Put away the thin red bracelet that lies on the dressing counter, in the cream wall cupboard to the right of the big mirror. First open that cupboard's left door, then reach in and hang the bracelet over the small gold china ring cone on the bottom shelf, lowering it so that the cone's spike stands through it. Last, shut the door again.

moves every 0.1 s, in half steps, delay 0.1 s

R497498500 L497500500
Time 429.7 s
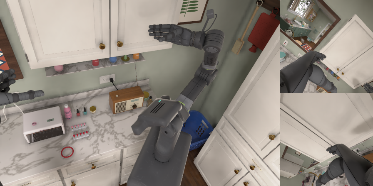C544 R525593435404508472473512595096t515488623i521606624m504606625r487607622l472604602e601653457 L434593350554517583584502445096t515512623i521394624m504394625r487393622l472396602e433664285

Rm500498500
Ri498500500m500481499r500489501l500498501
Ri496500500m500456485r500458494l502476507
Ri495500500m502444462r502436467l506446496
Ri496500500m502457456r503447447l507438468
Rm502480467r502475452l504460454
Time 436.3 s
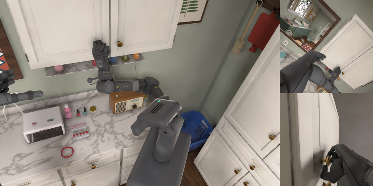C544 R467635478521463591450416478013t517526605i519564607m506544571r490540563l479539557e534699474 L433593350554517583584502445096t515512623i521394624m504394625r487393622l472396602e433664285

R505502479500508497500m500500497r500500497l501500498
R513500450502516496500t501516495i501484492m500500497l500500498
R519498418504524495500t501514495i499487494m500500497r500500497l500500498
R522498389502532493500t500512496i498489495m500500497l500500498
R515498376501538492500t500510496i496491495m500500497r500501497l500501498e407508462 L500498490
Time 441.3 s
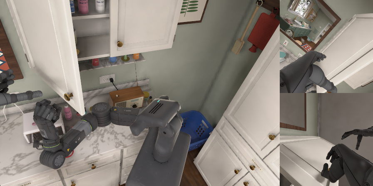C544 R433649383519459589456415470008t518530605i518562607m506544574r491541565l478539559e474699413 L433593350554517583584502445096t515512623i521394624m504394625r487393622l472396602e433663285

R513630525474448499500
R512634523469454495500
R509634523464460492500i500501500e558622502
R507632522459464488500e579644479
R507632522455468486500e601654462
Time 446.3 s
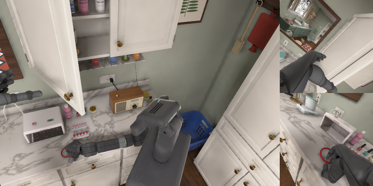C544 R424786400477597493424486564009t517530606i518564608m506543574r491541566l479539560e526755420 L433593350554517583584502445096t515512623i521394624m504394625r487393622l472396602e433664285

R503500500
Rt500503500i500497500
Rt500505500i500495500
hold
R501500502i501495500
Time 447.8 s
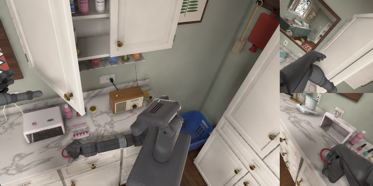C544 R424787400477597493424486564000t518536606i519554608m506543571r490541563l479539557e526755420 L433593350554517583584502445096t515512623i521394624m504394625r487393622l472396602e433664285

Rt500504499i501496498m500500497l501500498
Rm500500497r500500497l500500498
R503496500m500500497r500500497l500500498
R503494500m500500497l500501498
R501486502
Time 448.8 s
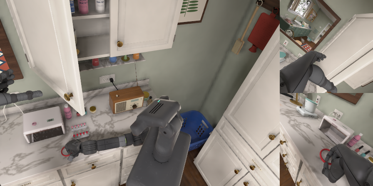C544 R425779400475597495425484565000t518536606i519554609m506544564r490541558l478541553e525755420 L433593350554517583584502445096t515512623i521394624m504394625r487393622l472396602e433664285

R548430501533532528500e522514479
R556416508538538531500t501504498i501495497r500501499e516512478
R558404517538542531500t501505497i501494496m500500499e506506481
R559396529539542529500t501506497i501493496l500500499e498502487
R557388540536540525500t500507496i501493495m500501499r500501499e488496497
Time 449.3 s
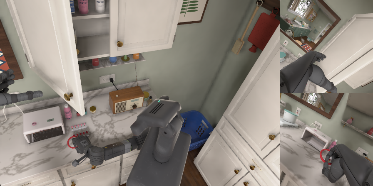C544 R437758404457585532455449573000t518536606i519553608m506544563r490542557l478541552e529757416 L433593350554517583584502445096t515512623i521394624m504394625r487393622l472396602e433663285

R556384548535536521500t500508496i501492495e481494504
R551382555530534517500e488498494
R547382560525530514500e495504476
R545380564523526511500i502491494e488500484
R542382566520524507500e474490505
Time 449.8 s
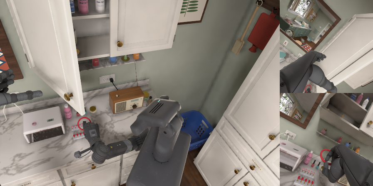C544 R448730418459568561482428567000t518536606i519553608m506545563r490543556l478541551e526757414 L433593350554517583584502445096t515512623i521394624m504394625r487393622l472396602e433664285

R538380569516520505500e467486502
R534380572512518503500e459480505
R532380573510516500500e448472517
R529378573507514500500e435458533
R526378573503510498500e427448536
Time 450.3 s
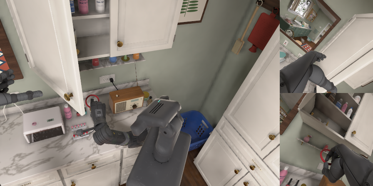C544 R457701435468560573492422562000t518536606i519553608m506545563r490543556l478541551e515751417 L433593350554517583584502445096t515512623i521394624m504394625r487393622l472396602e433664285

R523376575502506496500e421436538
R519376573498502494500i502492495e417422539
R515372571495500494500i502491494e413406537
R509368566490494493500e411388534
R502368560486490491500e413370527
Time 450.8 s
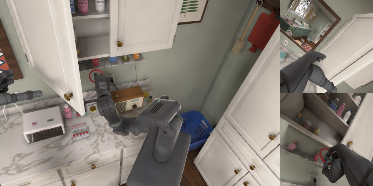C544 R460671453472564571489424564000t518536606i521553609m506545563r490543556l478541551e494730426 L433593350554517583584502445096t515512623i521394624m504394625r487393622l472396602e433664285

R489366548477480492500e414350514
R473370530468472494500e418338491
R458386504463462497500e425344449
R445416473460458500500e438370414
R441450474467466502500e462412426
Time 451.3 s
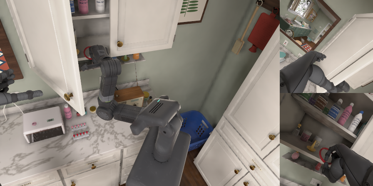C544 R453644457461581543468444577000t518536606i522553609m506545563r490543556l478541551e475694420 L433593350554517583584502445096t515512623i521394624m504394625r487393622l472396602e433664285

R448476504482482503500e491460484
R465494533e508496531
R481502539t501508496i499492494e513506540
R492502526498500501500t502507497i499493495e509504528
R499498508t501504498i498495497
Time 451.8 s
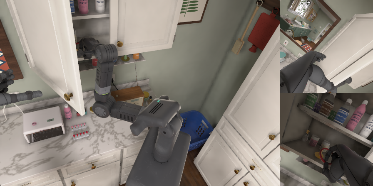C544 R444641461458584533463450578000t518536606i520553608m506545563r490543556l478541551e475689422 L433593350554517583584501445096t515512623i521394624m504394625r487393622l472396602e433663285

Ri500496497
Rm500499501r500500501l501500501
Rt501504498
R502498503
R497500510501500502500
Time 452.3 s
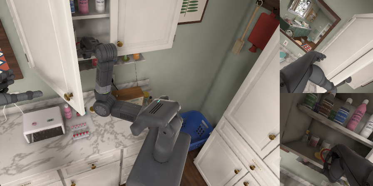C544 R443641460457584533463450578000t518536606i519553608m507544564r490543557l478541552e475689422 L433593350554517583584502445096t515512623i521394624m504394625r487393622l472396602e433663285

R492498519e507504520
R481498534503500500500e513504535
R473498550503500500500e513502535
R464500559502500503500e511502524
R464502559r500499500
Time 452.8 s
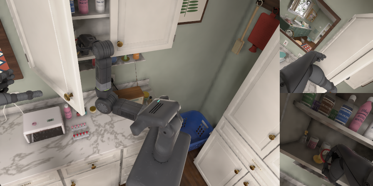C544 R438641468457584534463449578000t518536606i519553608m507544564r490543557l478541552e477690427 L433593350554517583584502445096t515512623i521394624m504394625r487393622l472396602e433663285

R470506550497500500500t501505498i501495497r500500499
R479514538492498496500t501506497i501494496m500501499l500500499
R489522523486496491500t501505498i501495497
R500530510480494487500t500504498i500496498
R504534502478494487500m500500501
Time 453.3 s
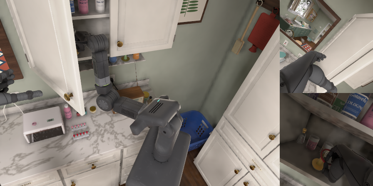C544 R432646477461588526459458581000t518536606i519553608m507545563r490543556l478541551e478688430 L433593350554517583584502445096t515512623i521394624m504394625r487393622l472396602e433663285

R503534500480496487500r500500501l500500501
R503530500484496489500
R503526500486496491500
R506520501490498493500
R504512502492498496500t501503499i501497498
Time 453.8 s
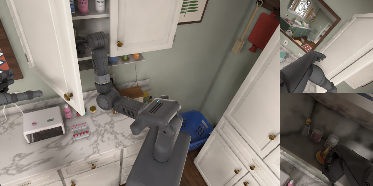C544 R433653477468594512453473584000t518536606i519554608m507545564r490543557l478541552e478687431 L433593350554517583584502445096t515512623i521394624m504394625r487393622l472396602e433663285

R503506500t500501500i500499500
Rt500499500i500501500
Rt500498500
Rt500498500i500502500
Rt500497500i499505500m500500501r500500501l500500501
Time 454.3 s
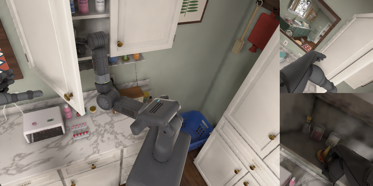C544 R433654477469594511452475584001t518534606i519555608m507545564r490543557l478541552e478687431 L433593350554517583584502445096t515512623i521394624m504394625r487393622l472396602e433663285

Rt500496500i499507499m500500502r500500503
Rt500498500m500500506r500498505l501498503
Rm500498508r500499504l501499503
Rt500501500i500501500m500499507r500500503
Rm500499504r500500502l500500502
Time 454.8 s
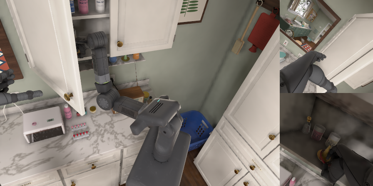C544 R433654477469594511452475584006t518532606i518562608m507543572r490542562l478540555e478687431 L433593350554517583584502445096t515512623i521394624m504394625r487393622l472396602e433663285

Rm500500502r500500502
Rl500500502
Rr500499502
Rl500500502
hold
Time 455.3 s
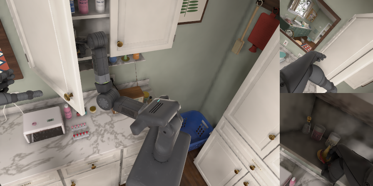C544 R433654477469594511452475584006t518532606i518562608m507543574r490541565l478540558e478687431 L433593350554517583584502445096t515512623i521394624m504394625r487393622l472396602e433663285

R504494499r500499501
R506486498
R509474498l501499501
R512462499
R524458482508502504500
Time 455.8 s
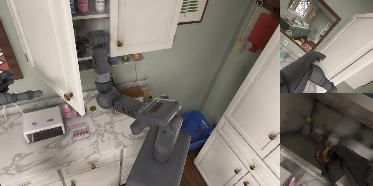C544 R433652477469594511452475584006t518532606i518562608m507543574r490540566l478539559e478685431 L433593350554517583584502445096t515512623i521394624m504394625r487393622l472396602e433663285

R541464452521506512500
R557466433527508527500
R560458436525508541500
R559444452518506551500
R557436463513504558500
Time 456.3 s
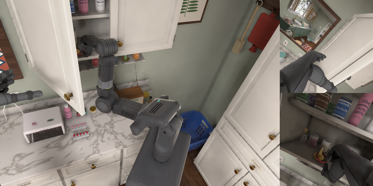C544 R443642466452583527464453580006t518532606i518562608m507543574r490540566l479539560e477689428 L433593350554517583584502445096t515512623i521394624m504394625r487393622l472396602e433663285

R555434467510506560500
R554434462510508560500e502514499
R554434452511512559500e504518505
R556436441516516558500
R555438427519522556500e501518494
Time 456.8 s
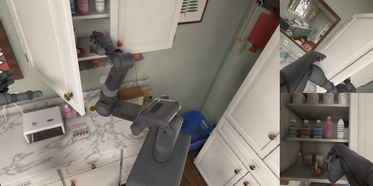C544 R456623455419543541503434575006t518532606i518562608m507543574r490540566l479539560e477694425 L433593350554517583584502445096t515512623i521394624m504394625r487393622l472396602e433663285

R556442411523528551500e502512503
R553452396527536543500e501502502
R549462381529542533500e493494488
R542474369533548521500e489486478
R534488365533550508500e489476478
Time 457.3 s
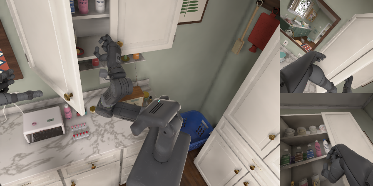C544 R468611430428504570545426550006t518532606i518562608m507543574r490540566l479539560e476694423 L433593350554517583584502445096t515512623i521394624m504394625r487393622l472396602e433663285

R526502367535552497500e492468486
R517510372535552487500e493462490
R511518380535550479500e494454492
R504524388534548475500e495450494
R500528396534546472500e498446497
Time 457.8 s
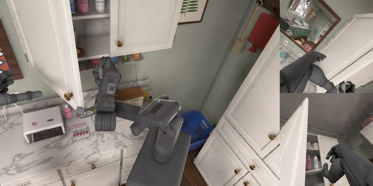C544 R473613400461484591549413506006t518532606i518562608m507543574r490540566l479539560e474685420 L433593350554517583584502445096t515512623i521394624m504394625r487393622l472396602e433664285

R495532402533544468500e498446494
R490532410534542465500e499446488
R484532415533540463500e497460482
R480532420533538461500e494488475
R475532426532536459500e493506473
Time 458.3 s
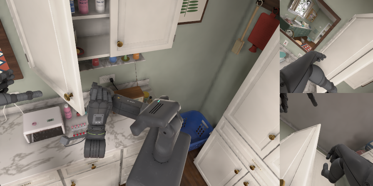C544 R471620378486465593518407468006t518532606i518562608m507543574r490540566l479539560e473675417 L433593350554517583584502445096t515512623i521394624m504394625r487393622l472396602e433663285

R470528435532534456500e493514478
R459522445531530455500e496510481
R444510465525526457500
R428488491514522462500
R428474514504516472500
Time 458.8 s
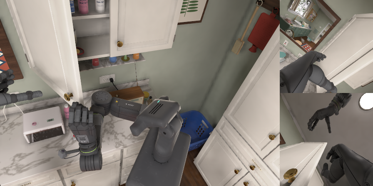C544 R459624366493448585476418448006t518532606i518562608m507543574r490540566l479539560e472677413 L433593350554517583584502445096t515512623i521394624m504394625r487393622l472396602e433663285

R447472522496508485500e502488506
R473480520494502495500e502478503
R493488510e502478503
Re501490502
hold
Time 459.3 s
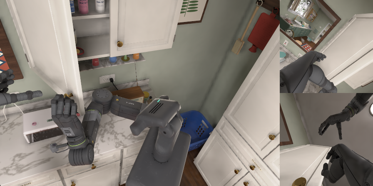C544 R451620369493451587468419451006t518532606i518562608m507543574r490540566l479539560e473674414 L433593350554517583584502445096t515512623i521394624m504394625r487393622l472396602e432663285

R504498502
hold
hold
R505498504
hold
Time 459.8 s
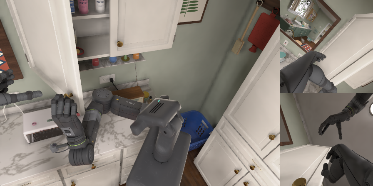C544 R451620369492451587468419451006t518532606i518562608m507543574r490540566l479539560e473674414 L432593350554517583584502445096t515512623i521394624m504394625r487393622l472396602e432663285

hold
hold
R512498509
R519498518
R531498532
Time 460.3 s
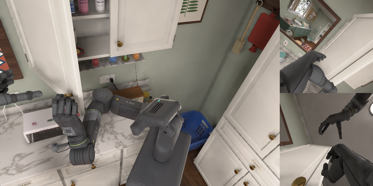C544 R452620370492451587468419451006t518532606i518562608m507543574r490540566l479539560e473674416 L433593350554517583584502445096t515512623i521394624m504394625r487393622l472396602e432663285

R538498541e508520534
R546498548495500504500e507542532
R552500556490500510500e505566521
R561498572484500515500e509574526
R570498590478500517500e514558532
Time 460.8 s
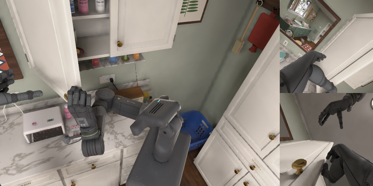C544 R463620382494456589472415456006t518532606i518562608m507543574r490540566l479539560e475685423 L433593350554517583584502445096t515512623i521394624m504394625r487393622l472396602e433663285

R575498608473502517500e521532549
R577498620470502517500e525520551
R570498628469500515500e527538547
R559498630468500514500e529540546
R549498633467502512500e531538542
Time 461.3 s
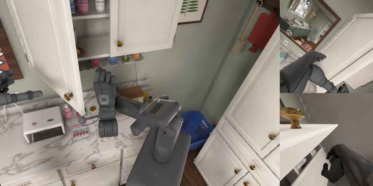C544 R479621411498478598484404478006t518532606i518562608m507543574r490540566l479539560e481694435 L433593350554517583584502445096t515512623i521394624m504394625r487393622l472396602e433664285

R541498636464502509500e528542531
R531498639465500506500e522554509
R522498641464500505500e521540515
R510498642464500502500e523518528
R502496643462500499500e523496535
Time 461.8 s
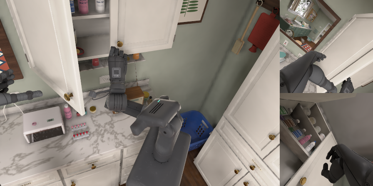C544 R486622445499508600489401508006t518532606i518562608m507543574r490540566l479539560e487703441 L433593350554517583584502445096t515512623i521394624m504394625r487393622l472396602e433664285

R493498635465500496500e520494530
R488496621468500494500e516490525
R483498602472498493500e510488517
R480496584478498494500e507486512
R482498566484498495500e504488509
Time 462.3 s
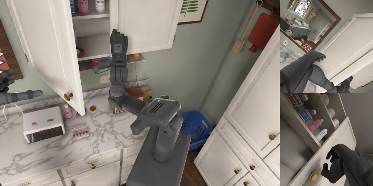C544 R483623472500533594485407533006t518532606i518562608m507543574r490540566l479539560e491701447 L433593350554517583584502445096t515512623i521394624m504394625r487393622l472396602e433664285

R482496553486498495500e503488508
R488496541489498496500
R489496533492500496500
R492498523493500498500
R495498516496500498500
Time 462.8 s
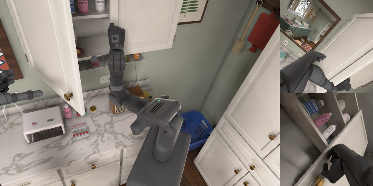C544 R479623482501541591481411540006t518532606i518562608m507543574r490540566l479539560e491698448 L433593350554517583584502445096t515512623i521394624m504394625r487393622l472396602e433663285

hold
hold
Ri500503501
Ri499503502
Ri499504502
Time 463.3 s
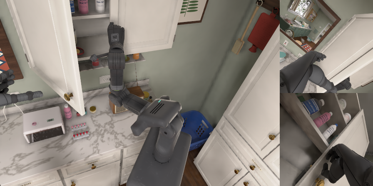C544 R479622483501541591481411541004t518532606i518559606m507543574r490540566l479539560e491698448 L433593350554517583584502445096t515512623i521394624m504394625r487393622l472396602e433664285

R501502502
R505502494i499504502
R513502468501502494500i499504502
R523502431507504490500e479498475
R528504397517510480500i500499499e466512451
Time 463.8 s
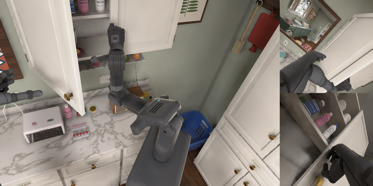C544 R480623479503541591479411541007t518532606i517564609m507543574r490540566l479539560e491698448 L432593351554517583584501445096t515512623i521394624m504394625r487393622l472396602e433664285

R525508377526516468500e469526448
R521512370535520459500e479532455
R516516366538522457500e490528470
R514518368537524460500i500499500e492520476
R512516369537524463500e491510477
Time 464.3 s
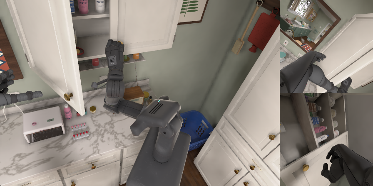C544 R486625446526509596456412520006t518532606i518562608m507543574r490540566l479539560e485704437 L433593350554517583584502445096t515512623i521394624m504394625r487393622l472396602e433663285

R510516366537524465500e486508471
R506516364536524468500e481506462
R503512363534526472500e478502454
R496512364534526475500e477500449
R491510364533526478500e478498447
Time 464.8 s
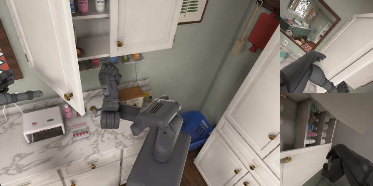C544 R488627417541477588439421507006t518532606i518562608m507543574r490540566l479539560e482705430 L433593350554517583584502445096t515512623i521394624m504394625r487393622l472396602e433663285

R485510366531528482500e478498447
R478508369528532484500e476482448
R466506371526534488500e472442459
R451500380523540491500e470400470
R433496393518548494500e473378467
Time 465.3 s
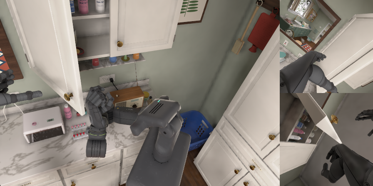C544 R482629384555451567430429506006t518532606i518562608m507543574r490540566l479539560e476701418 L433593350554517583584502445096t515512623i521394624m504394625r487393622l472396602e433664285

R414490422509554496500e481406457
R401482454499558498500e488444454
R396478490490556497500e492472456
R400476519485552496500
R421480534486542495500
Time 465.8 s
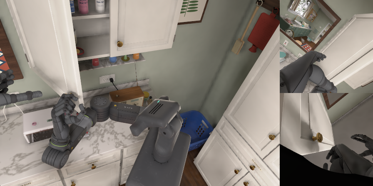C544 R458625369579447533438432539006t518532606i518562608m507543574r490540566l479539560e471681407 L432593350554517583584502445096t515512623i521394624m504394625r487393622l472396602e433663285

R448484534489528496500
R472490523493514498500
hold
hold
hold
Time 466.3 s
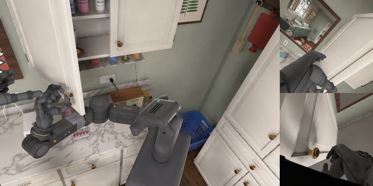C544 R450623373582448525443435550006t518532606i518562608m507543574r490540566l479539560e471680404 L433593350554517583584502445096t515512623i521394624m504394625r487393622l472396602e433663285

R502498503
R504498505
R510498510
R519498516
R529496526
